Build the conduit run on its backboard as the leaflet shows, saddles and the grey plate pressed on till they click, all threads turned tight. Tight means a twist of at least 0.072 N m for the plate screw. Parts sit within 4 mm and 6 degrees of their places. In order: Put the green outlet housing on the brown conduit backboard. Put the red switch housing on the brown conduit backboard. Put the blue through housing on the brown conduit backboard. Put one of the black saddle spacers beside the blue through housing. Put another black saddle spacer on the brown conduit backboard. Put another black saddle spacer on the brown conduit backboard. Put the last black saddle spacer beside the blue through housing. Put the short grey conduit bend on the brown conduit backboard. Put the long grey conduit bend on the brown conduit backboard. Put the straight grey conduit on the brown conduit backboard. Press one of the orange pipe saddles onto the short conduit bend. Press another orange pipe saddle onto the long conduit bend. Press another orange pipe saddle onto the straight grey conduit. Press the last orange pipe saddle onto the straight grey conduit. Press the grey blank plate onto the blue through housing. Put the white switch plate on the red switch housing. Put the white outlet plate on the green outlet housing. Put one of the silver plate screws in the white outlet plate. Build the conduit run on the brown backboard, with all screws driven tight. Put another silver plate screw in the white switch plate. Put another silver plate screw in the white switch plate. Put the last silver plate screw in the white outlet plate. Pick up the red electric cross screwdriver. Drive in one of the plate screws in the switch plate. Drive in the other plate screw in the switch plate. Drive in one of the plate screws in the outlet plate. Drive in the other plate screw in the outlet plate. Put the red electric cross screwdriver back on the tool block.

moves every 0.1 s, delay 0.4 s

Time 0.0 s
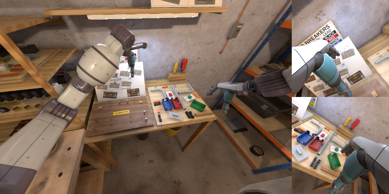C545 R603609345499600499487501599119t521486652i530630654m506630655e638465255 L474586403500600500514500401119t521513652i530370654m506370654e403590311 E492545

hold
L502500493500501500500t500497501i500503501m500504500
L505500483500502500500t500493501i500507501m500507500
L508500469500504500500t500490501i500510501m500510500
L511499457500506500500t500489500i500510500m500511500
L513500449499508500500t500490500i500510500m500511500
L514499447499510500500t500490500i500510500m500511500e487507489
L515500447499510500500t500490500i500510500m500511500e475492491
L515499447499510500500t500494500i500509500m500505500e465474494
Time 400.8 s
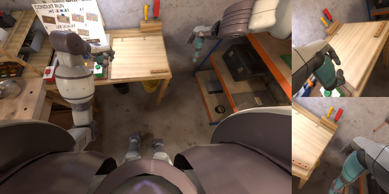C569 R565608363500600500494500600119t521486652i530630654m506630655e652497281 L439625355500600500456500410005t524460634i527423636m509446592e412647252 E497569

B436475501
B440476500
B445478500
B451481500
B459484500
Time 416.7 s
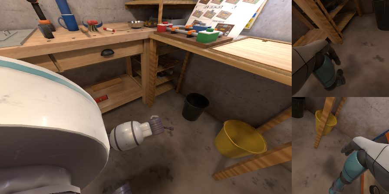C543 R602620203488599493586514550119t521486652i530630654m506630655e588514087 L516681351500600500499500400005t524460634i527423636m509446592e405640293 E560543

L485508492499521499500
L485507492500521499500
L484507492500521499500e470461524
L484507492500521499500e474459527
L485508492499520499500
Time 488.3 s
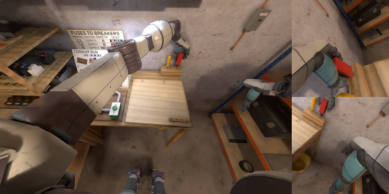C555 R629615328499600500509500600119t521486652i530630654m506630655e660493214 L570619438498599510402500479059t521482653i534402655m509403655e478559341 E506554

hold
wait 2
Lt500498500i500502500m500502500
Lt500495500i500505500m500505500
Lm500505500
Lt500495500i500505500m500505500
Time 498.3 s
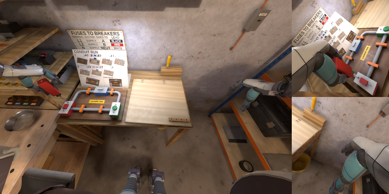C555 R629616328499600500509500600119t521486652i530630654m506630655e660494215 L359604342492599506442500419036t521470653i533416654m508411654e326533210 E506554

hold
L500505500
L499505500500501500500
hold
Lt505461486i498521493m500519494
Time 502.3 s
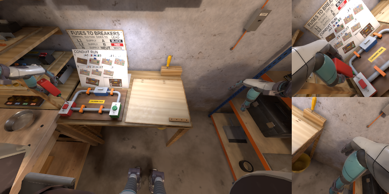C555 R629616328499600500509500600119t521486652i530630654m506630655e660494214 L359605342490599502479500402036t517470653i534416654m510410654e326529208 E506554

L500489499t506461487
L500483497500502500500
L500479494500505500500t507461486m498520493
L500484486499511500500
L500491479499516500500
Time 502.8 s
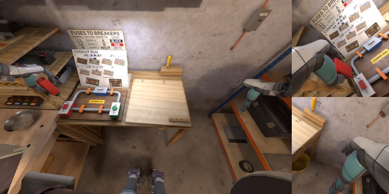C555 R629615328499600500509500600119t521486652i530630654m506630655e660493214 L359602342490599502488500401036t516470653i534417654m510410654e326530208 E506554

L499497475500519499500e505500475
L499501475500520499500t507461486i497520493e505503477
L499504476499520499500
L499509479499519499500
L499511487499514499500
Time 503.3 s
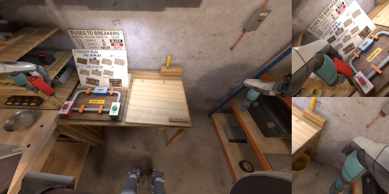C555 R629616328499600500509500600119t521486652i530630654m506630655e660493214 L359596336489599503471500404036t518470653i534417654m510410654e328528202 E506554

L500511493499509499500
hold
L500501499t507461486
L500499500
hold
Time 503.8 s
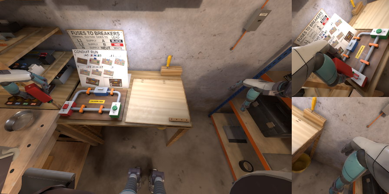C555 R629616328499600500509500600119t521486652i530630654m506630655e660494214 L359599327492599506444500417036t519470653i534416654m510411654e330530193 E506554

hold
L499501500
L499502500
L498503500
L498503501
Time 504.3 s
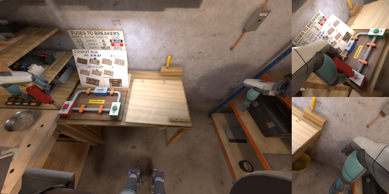C555 R629616328499600500509500600119t521486652i530630654m506630655e660494214 L359601326492600505442500418036t522470653i534416654m510412654e330530194 E506554

L499504500
L500505500
L500505499
L500499500
hold
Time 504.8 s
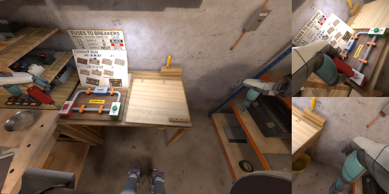C555 R629616328499600500509500600119t521486652i530630654m506630655e660494214 L358602326492600505442500418036t522470653i534416654m510412654e330530194 E506554

hold
hold
hold
hold
hold
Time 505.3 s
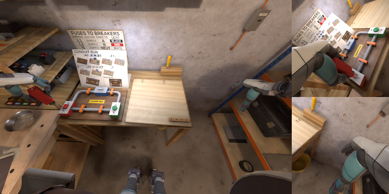C555 R629616328499600500509500600119t521486652i530630654m506630655e660494214 L358603326492600505442500418036t522470653i534416654m510412654e329530195 E506554

L500501499
L500503500500501500500
L500505500
L500506500
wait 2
L499505500
hold
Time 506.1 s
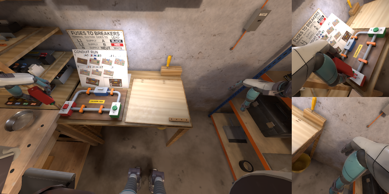C555 R629616328499600500509500600119t521486652i530630654m506630655e660494215 L358603327492600506442500419036t522470653i534416654m510412654e329530195 E506554

hold
hold
hold
hold
L500505500500501500500
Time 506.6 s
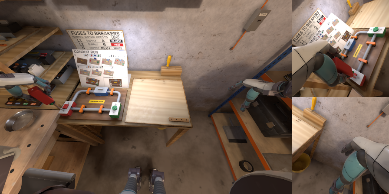C555 R629616328499600500509500600119t521486652i530630654m506630655e660494215 L358603327492600505442500419036t522470653i534416654m510412653e329530195 E506554

hold
hold
hold
L499505500m498517495
hold
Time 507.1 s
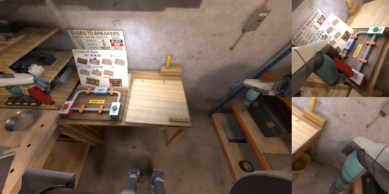C555 R629616328499600500509500600119t521486652i530630654m506630655e660494215 L358604326492600505442500419036t522470653i534416654m510412653e329530195 E506554

hold
hold
L500505500
hold
hold
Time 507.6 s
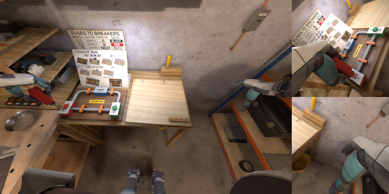C555 R629616328499600500509500600119t521486652i530630654m506630655e660494215 L358604326492600505441500419036t522470653i534416654m509412654e329530195 E506554

L499505500500501500500
hold
hold
L500505500
hold
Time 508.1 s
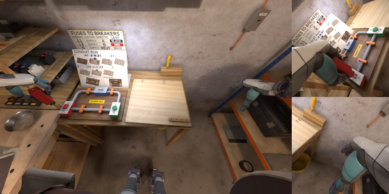C555 R629616328499600500509500600119t521486652i530630654m506630655e660494215 L358604326492600506441500419036t522470653i533415654m509412654e329530195 E506554

hold
L499505500
L500505501
L500504500
hold
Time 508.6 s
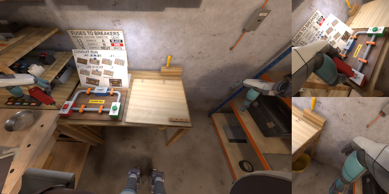C555 R629616328499600500509500600119t521486652i530630654m506630655e660494215 L358604326492599506441500420036t522470653i533415654m509412654e329530195 E506554

L500504500500501499500
hold
L499500500500500500500t501461486i498522493
hold
hold
